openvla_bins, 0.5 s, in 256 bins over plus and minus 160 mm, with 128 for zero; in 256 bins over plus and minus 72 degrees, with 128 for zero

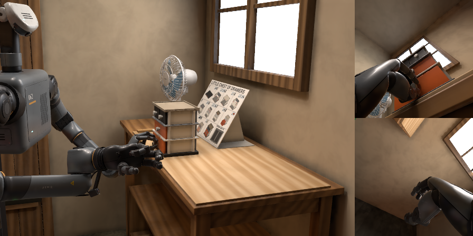R -78 121 964, 52 6 -85, 83 -25 50, 50, tips 17 14 124, 27 80 125, 6 80 125, -13 40 67. L -101 109 1685, 95 -5 31, 0 99 14, 11, tips 17 -32 123, 24 -57 125, 6 -60 124, -13 -40 60. Base. Camera 1262, 1 -98 -21

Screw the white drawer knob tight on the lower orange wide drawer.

128 128 128 128 128 128 133 128 128 128 128 128 128 128 128 128 128 128 128 130 130 130 229 123 160 0 129 125 127 128 128 128 128 129 127 128 127 128 128 128 128
